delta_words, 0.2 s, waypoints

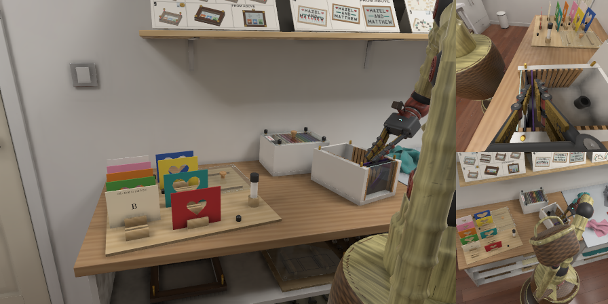R 489 344 945, -67 67 -33, -45 -1 89, 12. Base. Camera 487, 0 32 95, 100 0 0

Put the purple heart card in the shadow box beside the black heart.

R left 3 up 24 away 1 open 13 B500500500
